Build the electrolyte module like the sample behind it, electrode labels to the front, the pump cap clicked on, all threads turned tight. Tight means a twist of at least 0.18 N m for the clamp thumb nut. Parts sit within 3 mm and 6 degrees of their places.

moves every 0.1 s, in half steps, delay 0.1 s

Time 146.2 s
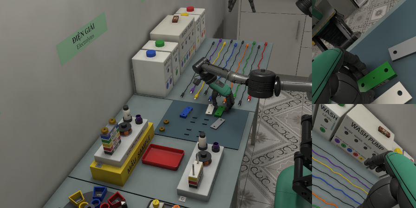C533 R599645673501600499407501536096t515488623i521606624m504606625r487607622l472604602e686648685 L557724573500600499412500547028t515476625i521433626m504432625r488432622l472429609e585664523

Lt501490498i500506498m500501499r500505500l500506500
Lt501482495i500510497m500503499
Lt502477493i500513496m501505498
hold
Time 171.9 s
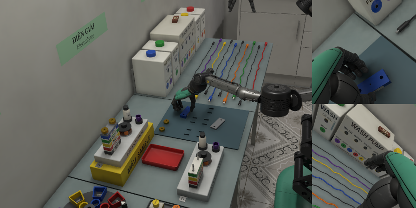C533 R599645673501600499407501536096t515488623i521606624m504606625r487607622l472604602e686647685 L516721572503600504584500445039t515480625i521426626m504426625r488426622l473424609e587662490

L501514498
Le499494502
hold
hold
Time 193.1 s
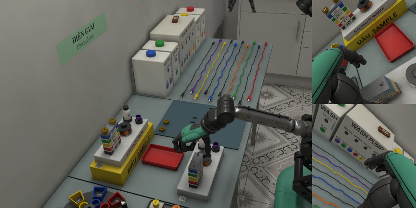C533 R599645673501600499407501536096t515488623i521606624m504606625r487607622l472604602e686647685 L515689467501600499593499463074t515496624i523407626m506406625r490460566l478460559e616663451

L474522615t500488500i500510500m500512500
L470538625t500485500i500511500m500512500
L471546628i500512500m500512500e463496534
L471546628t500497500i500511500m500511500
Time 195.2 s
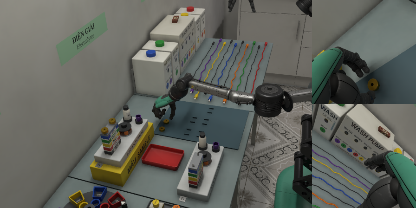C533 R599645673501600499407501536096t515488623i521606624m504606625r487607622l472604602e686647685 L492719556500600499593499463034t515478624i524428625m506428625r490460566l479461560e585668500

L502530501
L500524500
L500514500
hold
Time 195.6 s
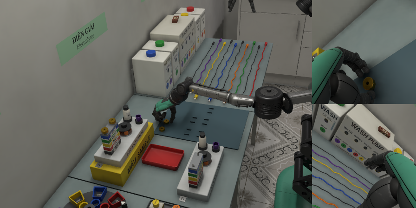C533 R599645673501600499407501536096t515488623i521606624m504606625r487607622l472604602e686647685 L492724556500600500593500463034t515478624i524428625m506428625r490460566l479461560e585670500

hold
hold
Lt500496500i500505500m500504500
hold
Lt500496500m500504500
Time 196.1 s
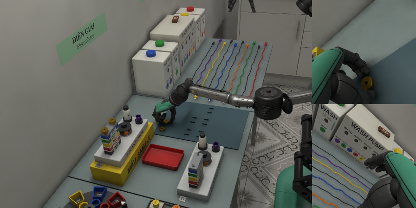C533 R599645673501600499407501536096t515488623i521606624m504606625r487607622l472604602e686647685 L492724556500600500593500463030t515476624i524430625m506430625r490460566l479461560e585670500

Lt500497500i500505500m500504500
Lt500497500m500504500
Lt500497500i500504500m500504500
Lt500499500i500501500
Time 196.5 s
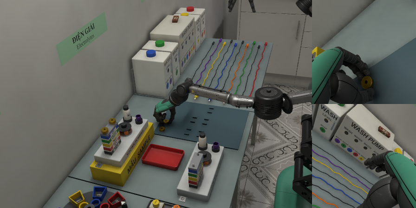C533 R599645673501600499407501536096t515488623i521606624m504606625r487607622l472604602e686647685 L492724556500600500593500463022t515473624i524435625m506435625r490460566l479461560e585670500

Lt500496499i500502499r500500499l500500499
Lt501490497i499505498m500503498r500500497l500500497
Lt501486496i499507498m500505498l501500497
L501490496r500500497
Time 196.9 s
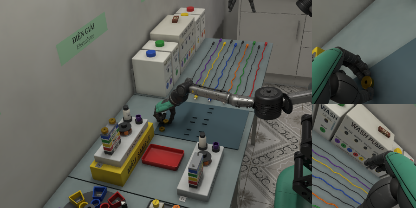C533 R599645673501600499407501536096t515488623i521606624m504606625r487607622l472604602e686647685 L492724556500600500593500463020t515471624i524436625m506436625r490460564l478461558e585670500

L505474488500496500500i499507498m500506498r500500497l501499498
L508460470500490500500r500500497l501500498
L510456445500484500500i499507498r500500497l500500498e511472451
L516456418500478500500r500500497l500500498
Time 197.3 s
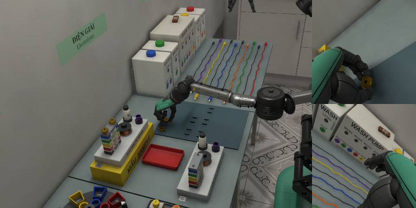C533 R599645673501600499407501536096t515488623i521606624m504606625r487607622l472604602e686647685 L494718550500600500595500469019t515470624i524437625m506436625r490460561l479460555e586667493

L519454392500470500500
L523456377498464499500t502488497r500499497l500499498
L525454374500462500500
L527454372500462500500
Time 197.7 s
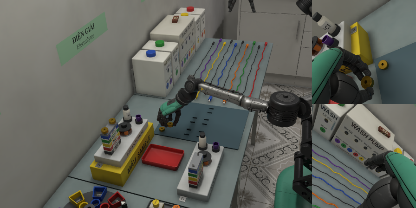C533 R599645673501600499407501536096t515488623i521606624m504606625r487607622l472604602e686647685 L498710530500600500599500489019t515471624i524437625m506436625r491460558l479460553e591664480

L525454371500464500500r499499499l500499499e543484432
L525454371500464497500
L527454372500462497500
L525454374498462499500r500498499l500499499
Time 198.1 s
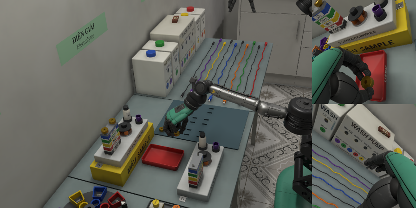C533 R599645673501600499407501536096t515488623i521606624m504606625r487607622l472604602e686647685 L504700500500600500598500518018t515470624i524437625m506436625r490459557l478458552e603661463

L524454372498462499500
L524454372500462500500
L525456371500462500500
L523466379498466499500
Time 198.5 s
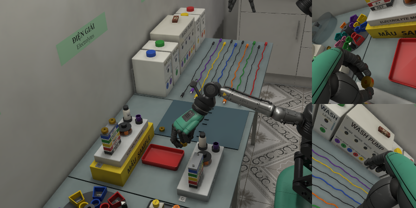C533 R599645673501600499407501536096t515488623i521606624m504606625r487607622l472604602e686647685 L509692477499600500591501541018t515470624i524437625m506436625r490457556l478458551e609661457

L521480394498470499500
L515494415498474499500
L513504440500482500500
L506506466500490500500
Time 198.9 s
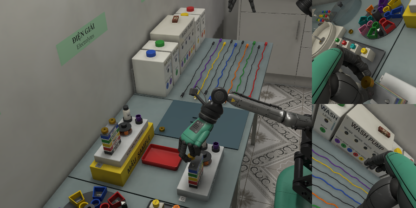C533 R599645673501600499407501536096t515488623i521606624m504606625r487607622l472604602e686647685 L513689457500600500581500559018t515470624i524437625m506436625r490457556l478458551e614662453

L502502486
hold
L502498501497500500500
hold
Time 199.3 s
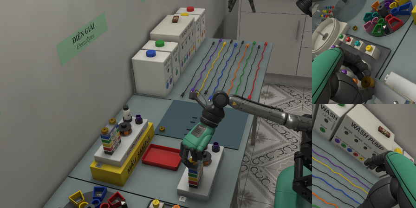C533 R599645673501600499407501536096t515488623i521606624m504606625r487607622l472604602e686647685 L514689454500600500579500561018t515470624i524437625m506436625r490457556l478458551e615662452

hold
L500500500t503488497
L500502503
L502504504
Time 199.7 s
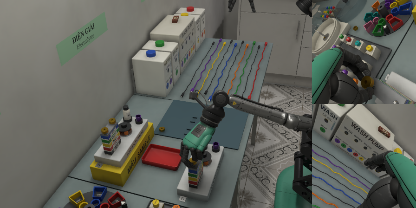C533 R599645673501600499407501536096t515488623i521606624m504606625r487607622l472604602e686647685 L514689454500600499579501561018t516471624i524437625m506436625r490457556l478458551e615663452

L502508501
L501510498
L500510500
L500508500
